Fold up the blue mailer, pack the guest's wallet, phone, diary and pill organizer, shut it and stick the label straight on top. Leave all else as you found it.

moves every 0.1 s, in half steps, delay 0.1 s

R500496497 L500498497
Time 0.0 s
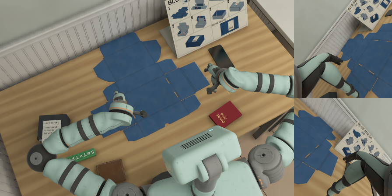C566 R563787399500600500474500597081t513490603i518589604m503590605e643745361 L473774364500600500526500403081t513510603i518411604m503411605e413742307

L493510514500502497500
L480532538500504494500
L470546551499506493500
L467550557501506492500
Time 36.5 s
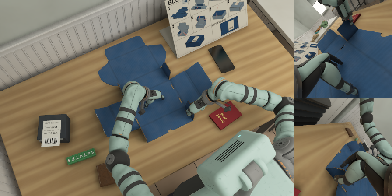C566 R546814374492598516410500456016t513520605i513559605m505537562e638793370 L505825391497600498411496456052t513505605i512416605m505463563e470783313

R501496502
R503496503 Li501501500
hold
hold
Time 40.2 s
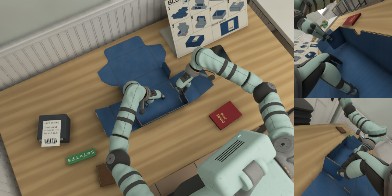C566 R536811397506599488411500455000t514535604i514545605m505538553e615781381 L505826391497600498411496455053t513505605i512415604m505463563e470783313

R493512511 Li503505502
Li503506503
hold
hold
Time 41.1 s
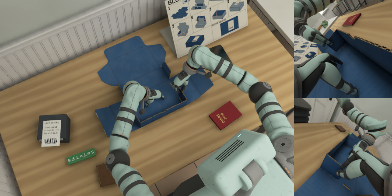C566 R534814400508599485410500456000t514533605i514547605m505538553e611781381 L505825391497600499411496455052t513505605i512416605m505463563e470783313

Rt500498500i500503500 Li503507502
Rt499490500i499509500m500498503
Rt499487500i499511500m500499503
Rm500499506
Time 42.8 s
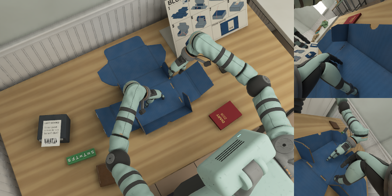C566 R527798414495600508411500455016t513519605i513559605m506536562e606773384 L505825391497600499411497455052t513505605i513416605m505463563e470783313

R464528575538500520500
R472562560526500512500
R482576541516500507500
R493562516
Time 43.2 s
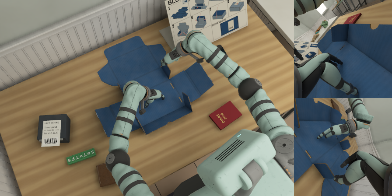C566 R518805432483593533411499455016t513519605i513559605m506536562e598776381 L505825391497600499411497455052t513505605i513417605m505463563e470783313

R500538503
R502516499 Li503509503
hold
Li503509502
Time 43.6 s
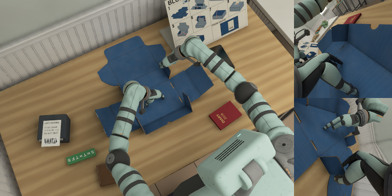C566 R517814434481591536411500455016t513519605i513559605m506536562e596779380 L505825391497600499411497455052t513505605i513417605m505463563e470783313

R502500499
Rt500506500i500495500
hold
Rt500506500i500495500 Li503507501
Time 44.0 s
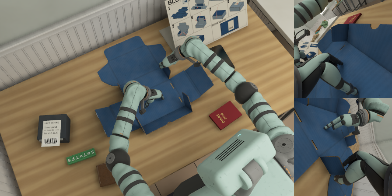C566 R518814434481591536411500455015t513520605i513559605m506536562e596779380 L505826392497600498411496455051t513505605i513419606m505463563e470783313

Rt500505500i500495500 Li503506500
Rt500505500i501495500
Rt500505500i501495500 Li503506499
Rt500505500i501495500 Li503507500
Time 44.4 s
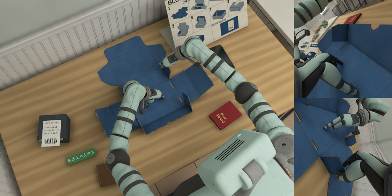C566 R518814434481591536411500455005t513527605i513552605m506536562e596779380 L505825391497600499411496455052t513505605i513417605m505463563e470783313

Rt500505500i500495500
Rt500505500i500495500
Rt499506500i500495500
Rt500504499i501496499 Li502508503
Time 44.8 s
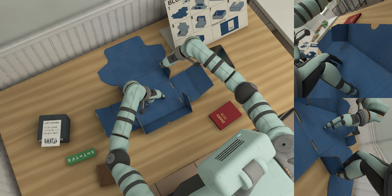C566 R518814434481591536411500455000t513532605i514547606m506536562e596779380 L505826391497600498411496455052t513505605i513416604m505463563e470783313

Rt501509496i502491496m500500498
Rt502515493i503485493m500500497
Rt502516493i503484493
R504490492t502516493i502484493m500500497 Li503509502
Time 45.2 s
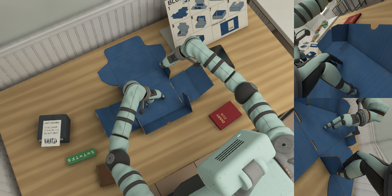C566 R517814434481591536411500455000t513534604i515545605m506536561e596779380 L505825391497600498411496455052t513505605i513416605m505463563e470783313

R512480477503500500500m500500497
R517474467504500502500
R520476462504500502500m500500497 Li502509502
R520480459503500503500
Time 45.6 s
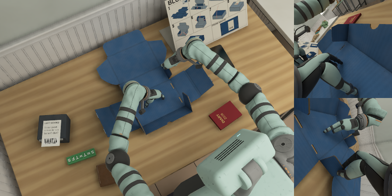C566 R519811430481590538411500455000t513535604i514545605m506536557e602782380 L505825391497600498411497455052t513505605i514416605m505463563e470783313

R521484456503500503500 Li500510502
R521492456504498502500t502515494m500500498
R521498456 Li499510502
R521506456501500502500
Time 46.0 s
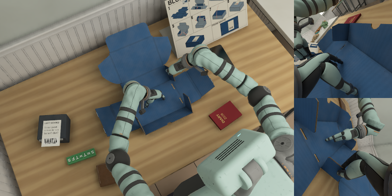C566 R523809423480589541411500455000t513535604i514545605m506536555e612786378 L505825391497600498411497455052t513505605i515416605m505463563e470783313

R520514459m500501499 L496514495496500508500i499511502
R519520460500498500500e524528482 Li499511502
R517526465500498500500 Li499511502
R512524474 L487488490498494504500
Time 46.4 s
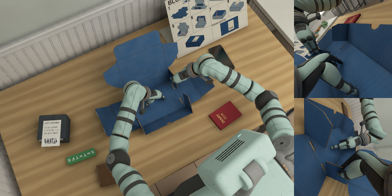C566 R528811412478588543411500455000t512535604i514545605m506537553e620791375 L505825391497600498410496456052t513505605i514416605m505463563e470783313

R505512488500500500500 L470440481500484500500i499512502
L458400472500474494500i500502500
R500502497 L454394468500466487500i500493499
L457418468498462479500i500491498
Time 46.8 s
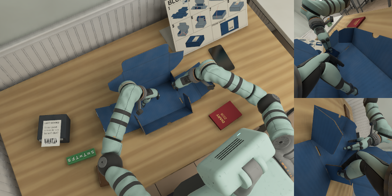C566 R530814409477587544411499455000t512535604i514545605m506537553e623794373 L500814388499600498416498446047t513505605i513427607m505463563e461779308

L464454473494462471500
L468480477493462467500i500497499
L469492479492460465500
L471494478492460465500
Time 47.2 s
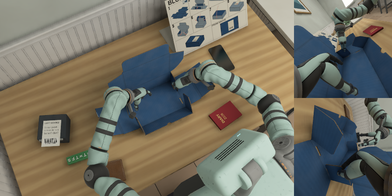C566 R530814409477587544411499455000t512535604i514545605m506537553e623794373 L493803383516599498433509426051t513505605i513418606m505463563e451778297

Rt504515494 L472494479493462467500e487528454
L472496479493462467500
L473498478492462465500
L473496478492462465500
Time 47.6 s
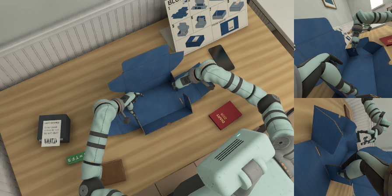C566 R530814409477587544411499455000t513535604i514545605m506537553e623794373 L486801378544590502467518407052t513505605i513417605m505463563e447784286

L472496476493462467500
L473496478493462467500
L475498477492462465500
L479498481490464464500
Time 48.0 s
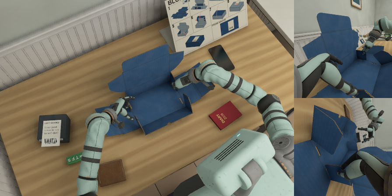C566 R530814409477587544411500455000t513535604i514545605m506537553e623794373 L480800373564576513501516401052t513505605i513417605m505463563e444787273

L485500492489466462500
L495502504488472461500
L506506513487476456500
L511506519487478454500
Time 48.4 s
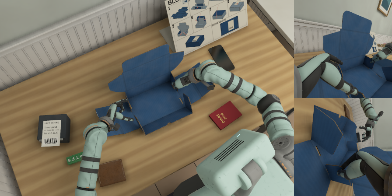C566 R530814409477587544411500455000t513535604i514545605m506537553e623794373 L477800372579556526529503404052t513505605i513417605m505463563e444790266

L511506519488480455500
L513506518487480456500
L514506520485480455500
L511512517489484465500
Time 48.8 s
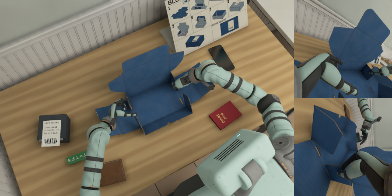C566 R530814409477587544411500455000t513535604i514545605m506537553e623794373 L479801377589529535541480411052t513505605i513417605m505463563e447794267

L505524506496492485500
L506530500500498497500
L506530500
L506522500
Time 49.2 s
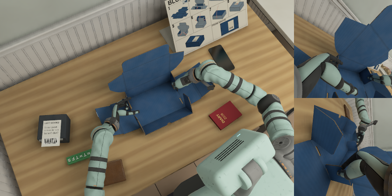C566 R530814409477587544411500455000t513535604i514545605m506537553e623794373 L481806379590516540543469415052t513505605i513417605m505463563e450798268

L503516500i498496499
L501510502i496494498
Li494492498
Li493491497
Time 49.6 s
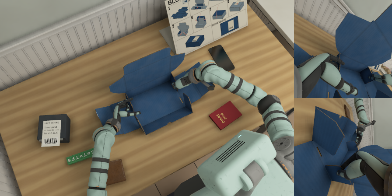C566 R530814409478587544411500455000t513535604i514545605m506537553e622794373 L482808380590516540544471415049t513505605i517423607m505463563e452800268

Li493490497
Li492491496
Li492490496
Li492489495
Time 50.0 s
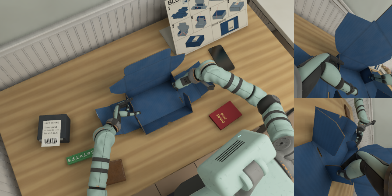C566 R530814409478587544411500455000t513535604i514545605m506537553e622794373 L482808380590516541544471415050t513505605i516421607m505463563e452800268

Rt503514494i503485493 Li493488495
Rt501507497i501492497 L499508498t500506499i492481492
Rt500499500i501500500 L500508497i491480491
R500466500499500498500i500501500 L500506494i491479490
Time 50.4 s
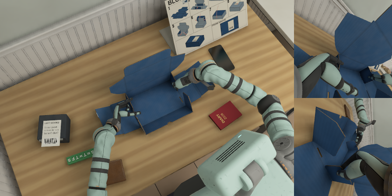C566 R530814409478587544411500455000t513534604i514545605m506537553e622794373 L482808379590516540544471415054t513507604i515419606m505463563e452800268

R500418497t500499500i500502500 L500508494i491482490
R512412480486500493500t500498500i499501499 L502508496i490485491
R525438452469500485500t500496500i499502499 L502508496
R532466436459500480500t500491500i499509500m500499504 Li489492493
